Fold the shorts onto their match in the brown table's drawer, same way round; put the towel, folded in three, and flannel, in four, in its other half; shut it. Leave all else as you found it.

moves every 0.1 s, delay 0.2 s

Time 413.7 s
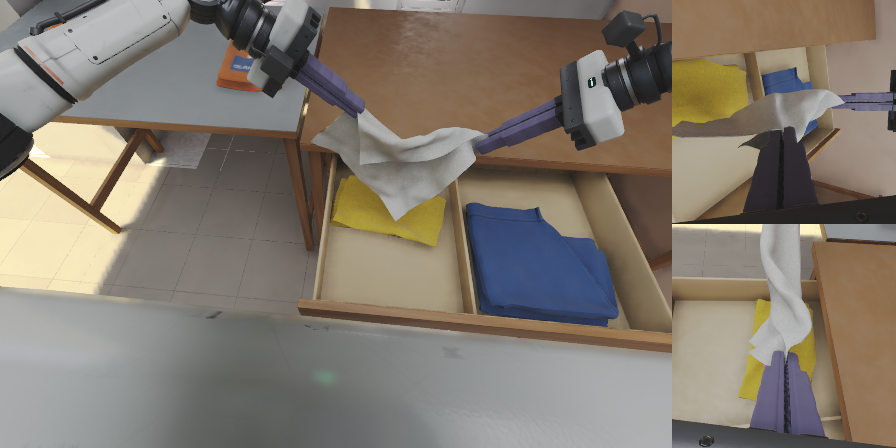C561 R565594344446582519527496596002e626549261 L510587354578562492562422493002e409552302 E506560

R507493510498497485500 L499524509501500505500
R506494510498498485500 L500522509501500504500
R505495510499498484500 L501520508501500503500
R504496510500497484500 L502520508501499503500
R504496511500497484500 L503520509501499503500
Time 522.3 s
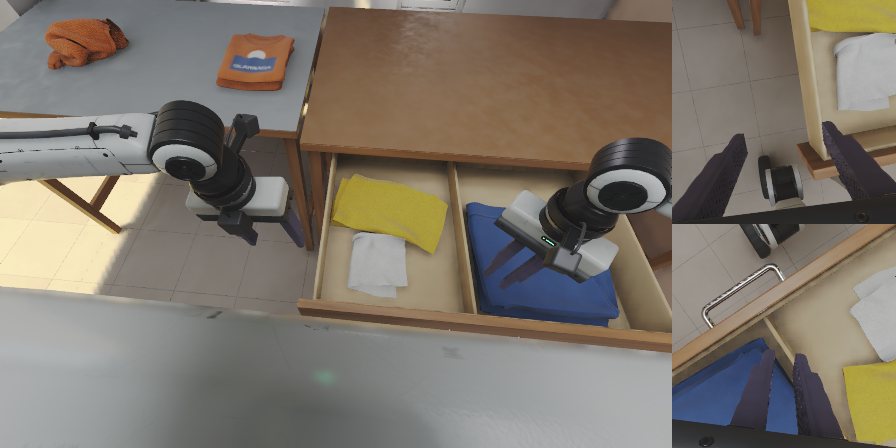C561 R573628291497600494435502576012e632541250 L473621308515599509599486490081e389550290 E506560

R501504477499516498500
R501504478499516498496
R501505478499516498500e504498489
R500505479500516498500
R500505481501516499500
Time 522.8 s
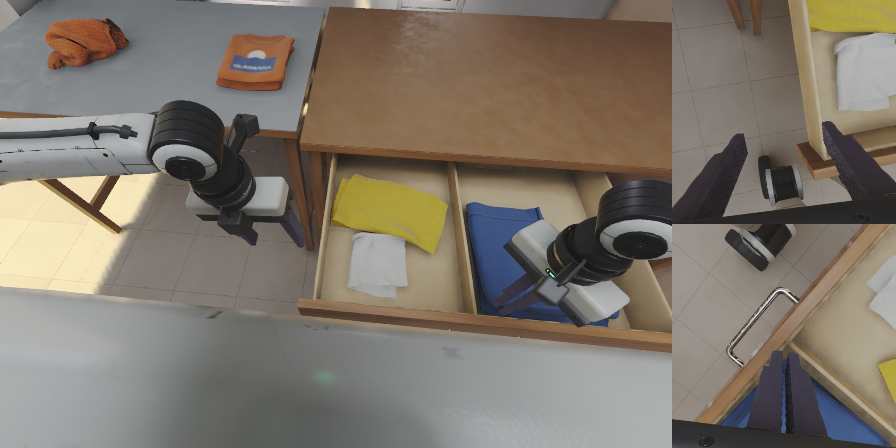C561 R573630279499600494460505591005e634542243 L473621308515599509599486490081e389550290 E506560

R500507481501516499495
R501509482501516499500
R501510485501515499500
R500514489503515500500
R500518494505514499500
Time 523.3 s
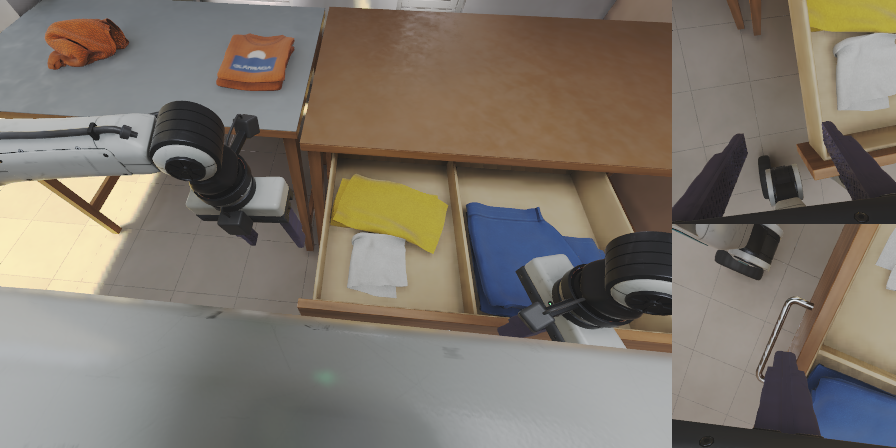C561 R573634269500600496489504599000e636542237 L473621308515599509599486490081e389550290 E506560

R500521498506512499500
R500522500506509500500
R500518500505506500500
R500511500503503500500
R500505500
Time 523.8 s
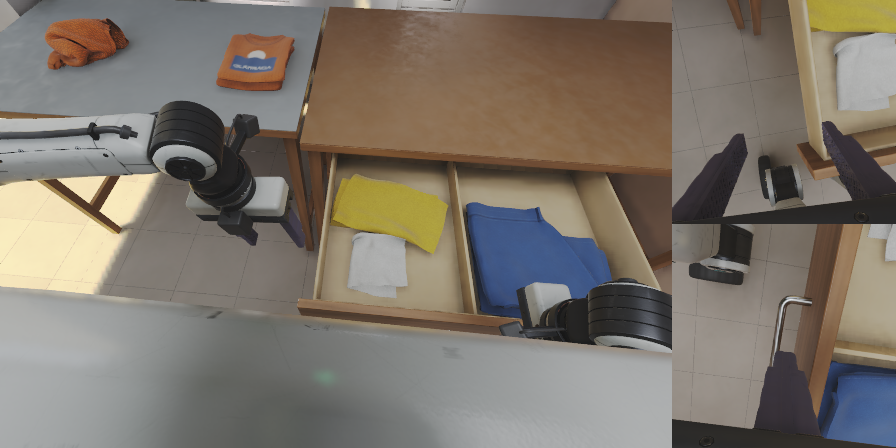C561 R573645267501600506509494599000e635546235 L473621308514599509599486490081e389550290 E506560

hold
hold
R500500500
R500500501501501500500
R501500506503501500500
R501500511505500499500
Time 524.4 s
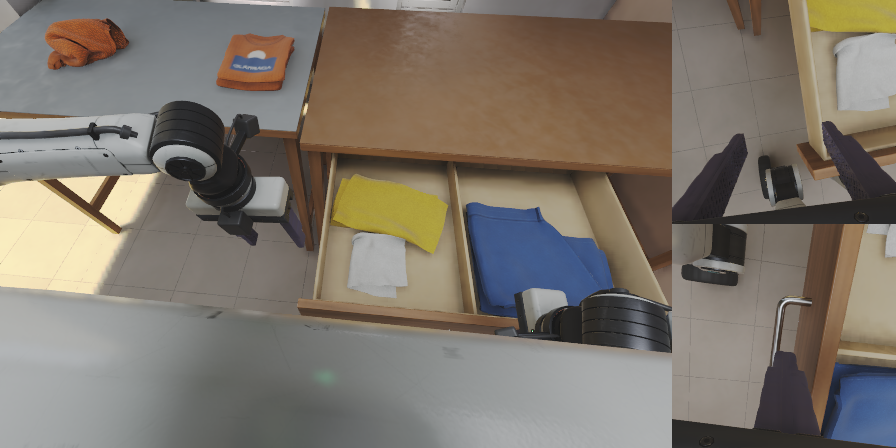C561 R573646268501600508511492599000e635547235 L473621308514599509599486490081e389550290 E506560

R502501519508500498500
R503501525510500499500
R504501528511500499500
R504500532511500499500
R504500532509500499500e498500510
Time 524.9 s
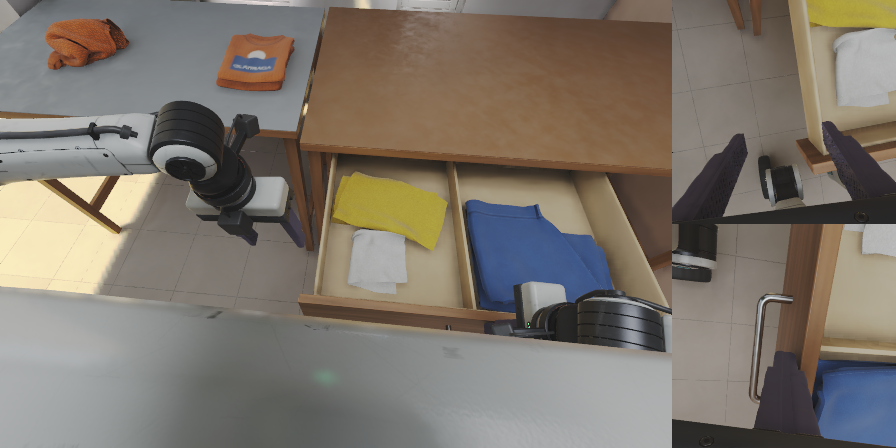C560 R574647278502597522511478597000e635548236 L473621308514599509599486490081e389550290 E506560

R505500532508501499500e497501511
R505500531508501498500
R505499530508500498500
R505499530508500499500
R505499531508500499500
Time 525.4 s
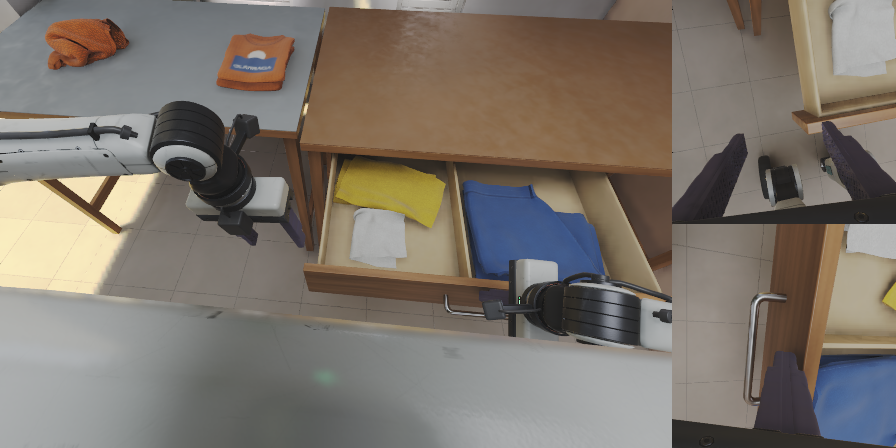C561 R576647293504593536510463593000e634550241 L473621308514599509599486490081e389550290 E506560

R505499531508500499500
R505499531508500499500
R505498531508501499500
R505498531509501499500
R505498531509500499500
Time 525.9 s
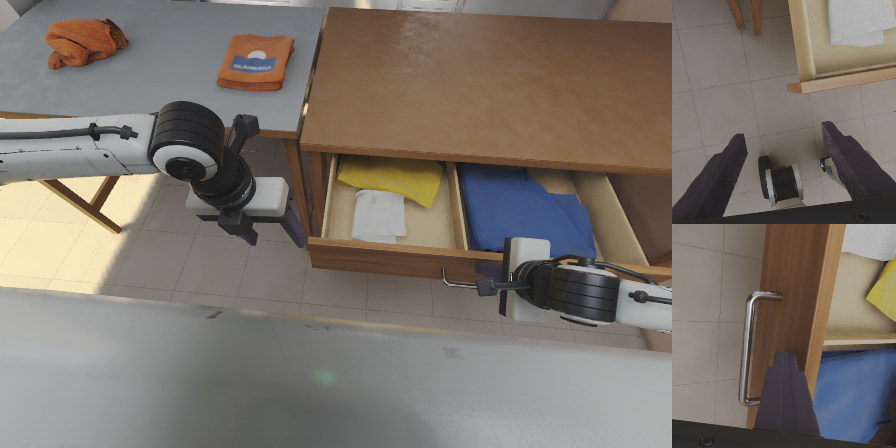C561 R578647309505587549510451587000e632552244 L473621308514599509599486490081e389550290 E506560

R505498531508500499500e495503511
R505498531507501499500
R505498531506501499500
R505499530506500499500
R505499530506500499500
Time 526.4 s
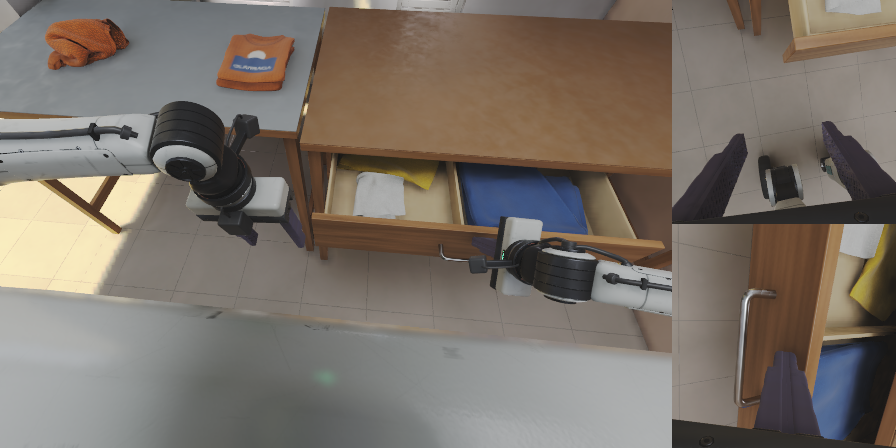C561 R580647326507580560509440579000e630554250 L473621308514599509599486490081e389550290 E506560

R505499529506501499500
R505499529505501499500
R505499529505500499500
R505499530505500499500
R505500529506500499500
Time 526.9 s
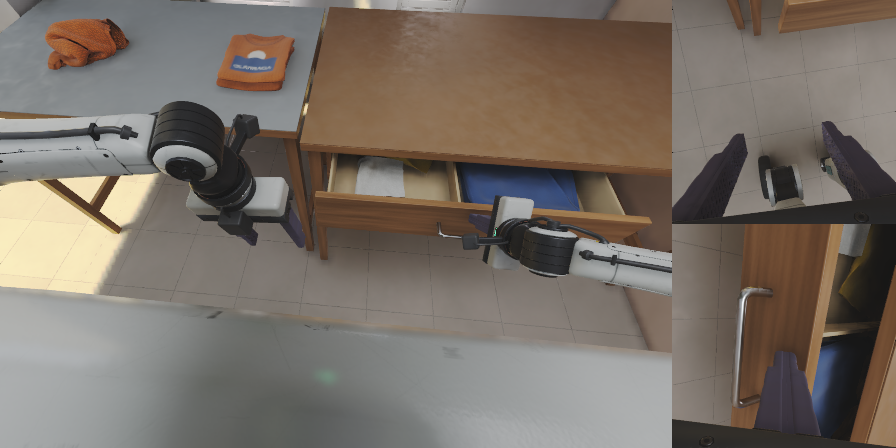C561 R581647340507574567508433574000e626557255 L473621308514599509599486490081e389550290 E506560

R504500529506501499500e492504512
R504500528505501499500
R504500528505500500500
R504500524504500500500
R503500519504500499500
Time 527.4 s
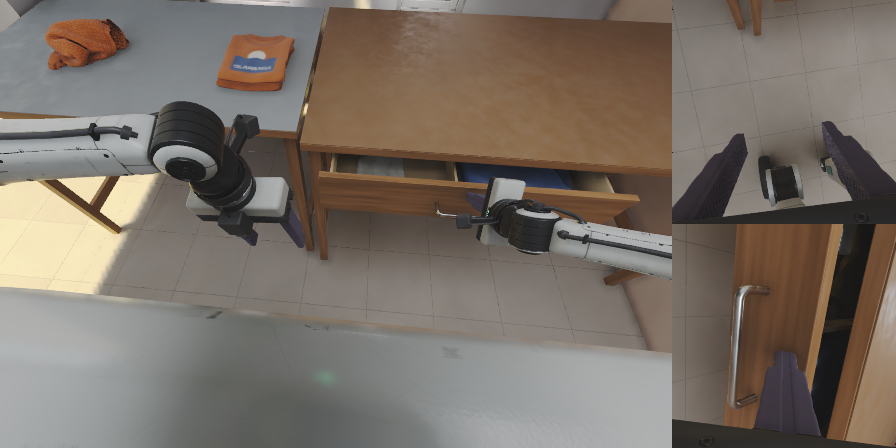C561 R583647355508567573507426567000e622560261 L473621308514599509599486490081e390550290 E506560

R502500513
R502500508502501500500
R501500504
hold
hold
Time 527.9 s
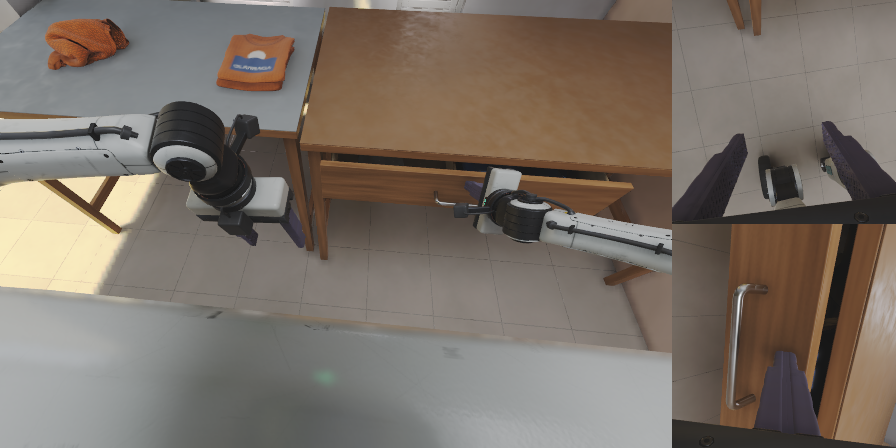C561 R584647362509564576507423564000e620562263 L473621308514599509599486490081e389550290 E506560

R501500501
R501501503500500500500
R500501505
R500501506499500500500
R500501506
R500501506
R500501506
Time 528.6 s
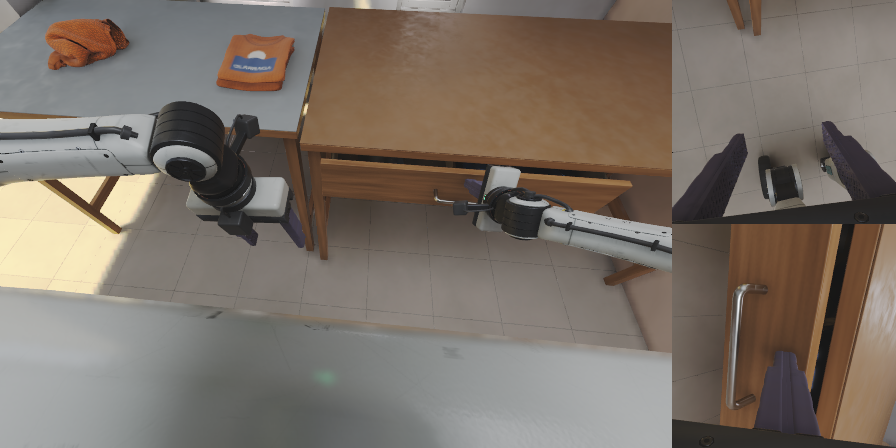C560 R584647364508565576507424564000e619562264 L473621308514599509599486490081e389550290 E506560

R500501506
R501501507
R501501507
R501501506
R500501505
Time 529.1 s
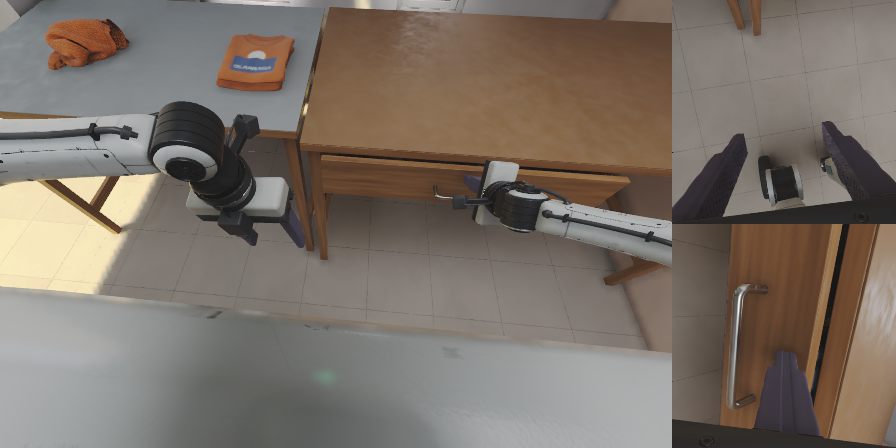C560 R584647367508565576507424564000e617562266 L473621308514599509599486490081e389550290 E506560

R501501505
R501501505
R501501505
R500501504
R500501504
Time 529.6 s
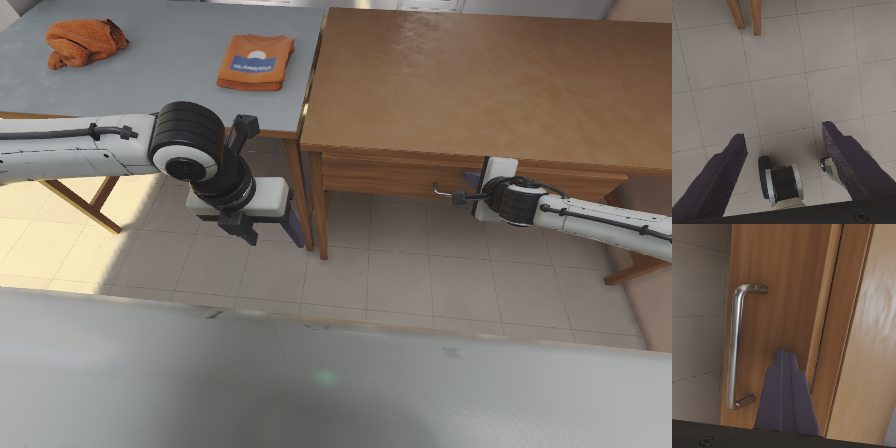C560 R585647369508565576507424564000e616562267 L473621308514599509599486490081e389550290 E506560

R500501504
R501501504
R500501503
R500501503
R501501504
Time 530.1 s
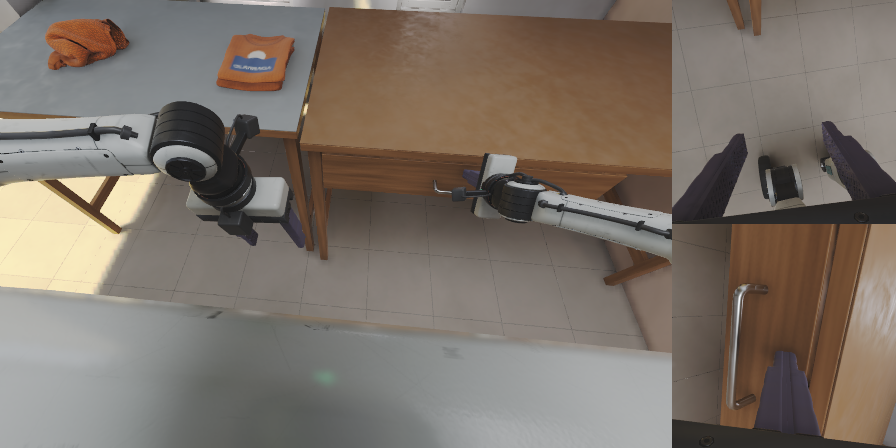C560 R585647371508565576507424564000e615562268 L473621308514599509599486490081e389550290 E506560

R501501504
R501501504
R501501504
R500501500
hold
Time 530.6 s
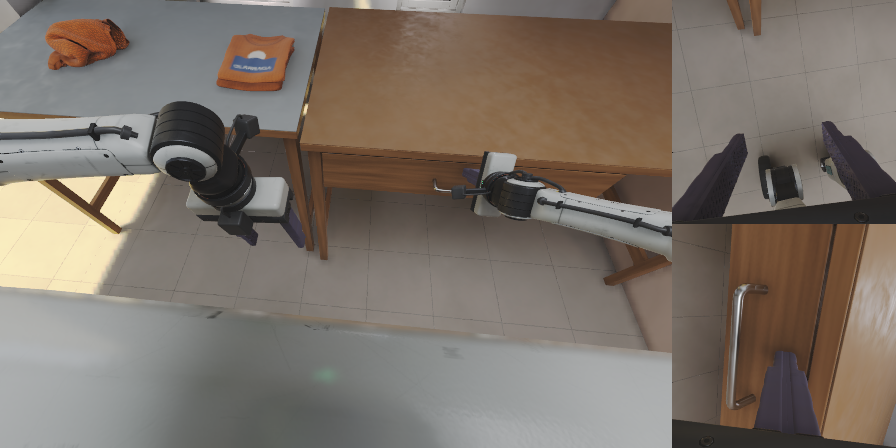C560 R585647372508565576507424564000e615562269 L473621308515599509599486490081e389550290 E506560

hold
R500500501
hold
hold
R500496494500500500510
R499490487500500500509
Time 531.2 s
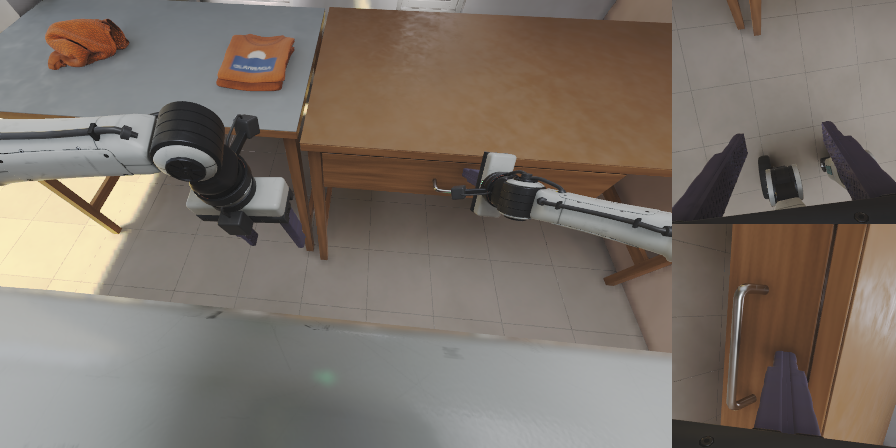C561 R585647372508565576507424564000e615563269 L473621308514599509599486490081e389550290 E506560

R498483477499499500500
R498478470497499500520
R499474466495500500500
R499472464493500501539
R502471462491500501500
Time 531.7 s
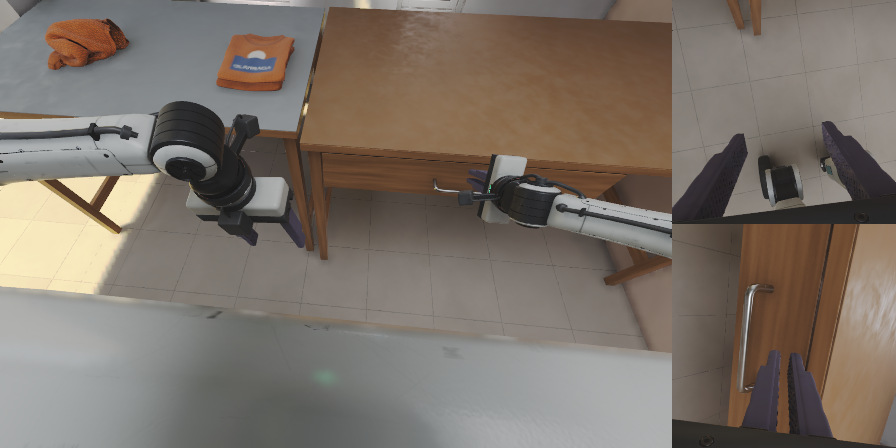C561 R584639361508567574507426566008e623556261 L473621308515599509599486490081e389550290 E506560

R504471462489500501537
R506472463488500501500
R507475464488500502521
R507479464487500502500
R507483464485500502521
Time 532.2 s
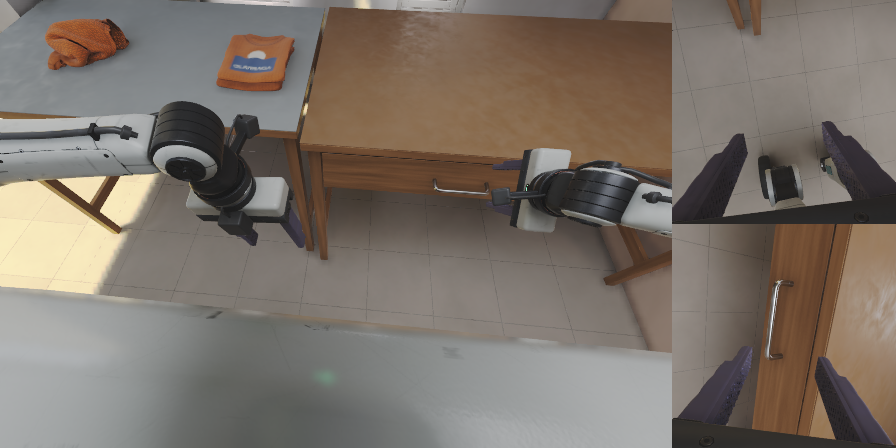C561 R586623341507579561508439578078e632543248 L473621308515599509599486490081e389550290 E506560

R508486465483500502500e505484487
R508488466483500501514
R507490471485500501500
R506494476488500502505
R505496484491500501500
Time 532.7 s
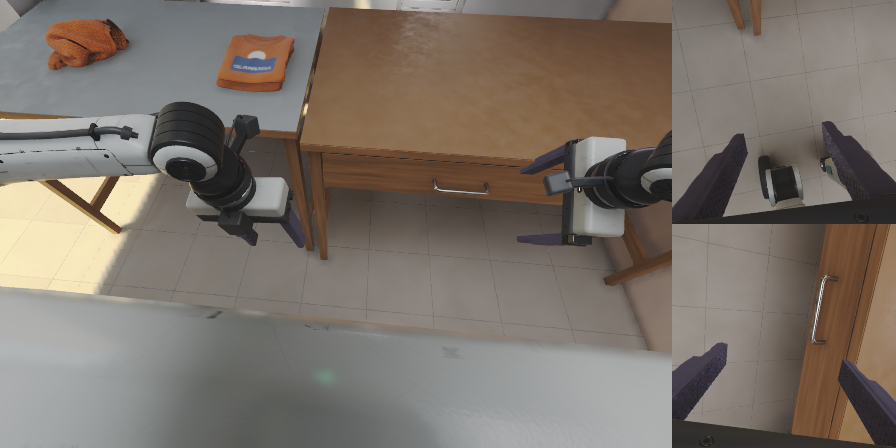C561 R590615322504593537509462592123e635536241 L473621308514599509599486490081e389550290 E506560

R503498490494500500500
R501499496
R501500499
hold
hold
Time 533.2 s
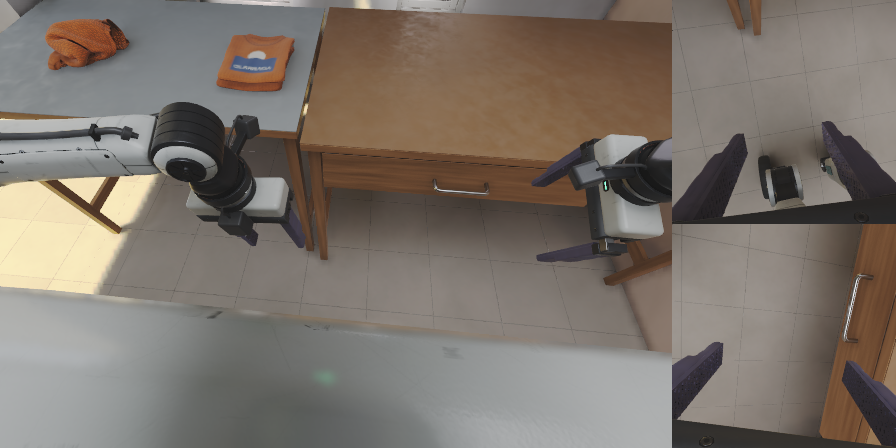C561 R592613316503596526510473596128e636535239 L473621308514599509599486490081e389550290 E506560

R500500500
hold
hold
R500500499
hold
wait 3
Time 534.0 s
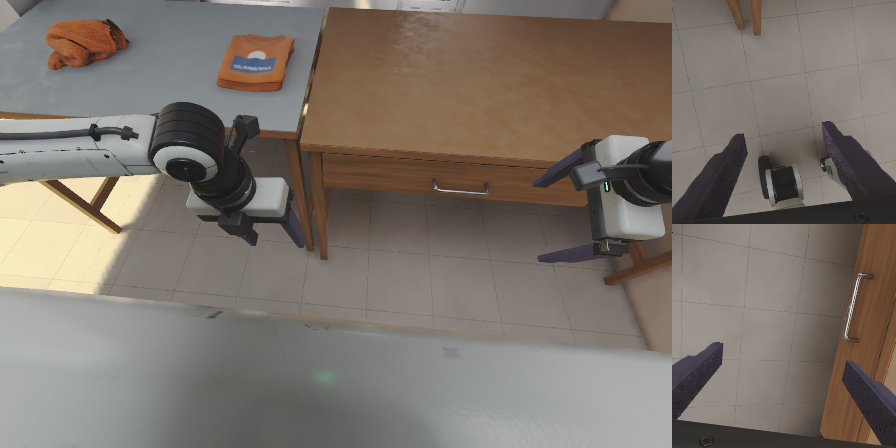C561 R592613315503596526510473596128e636535239 L473621308514599509599486490081e389550290 E506560

hold
hold
hold
hold
hold
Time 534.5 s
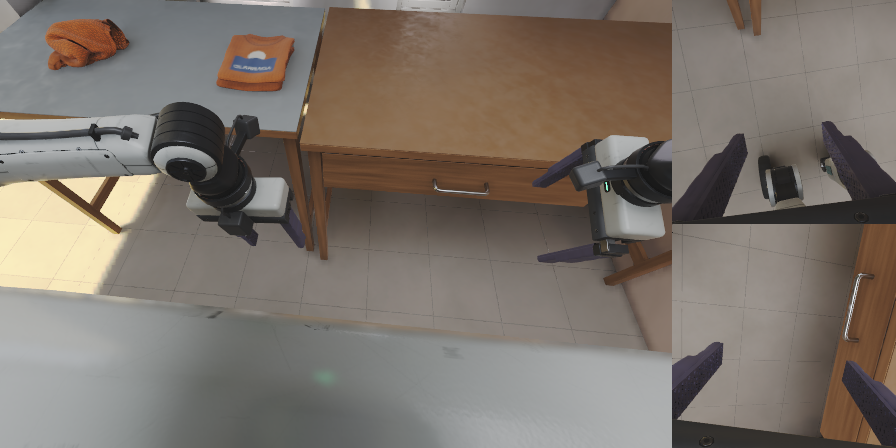C561 R592613315503596526510473596128e636535239 L473621308514599509599486490081e389550290 E506560

hold
hold
hold
hold
hold
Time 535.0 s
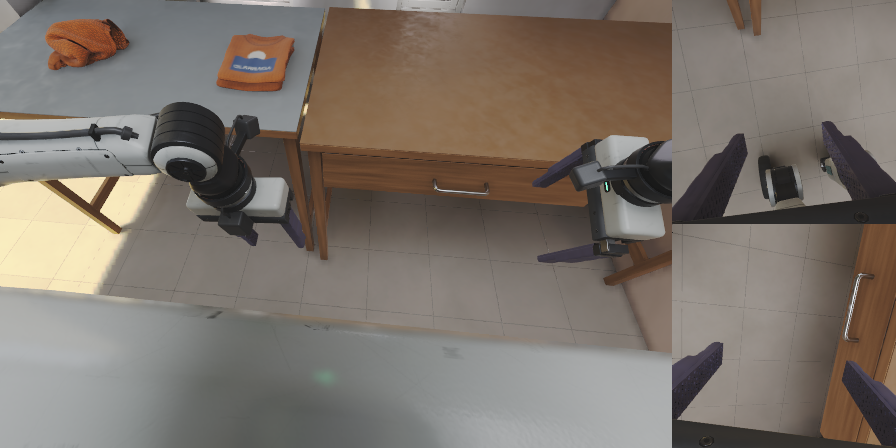C561 R592613315503596526510473596128e636535239 L473621308514599509599486490081e389550290 E506560

done
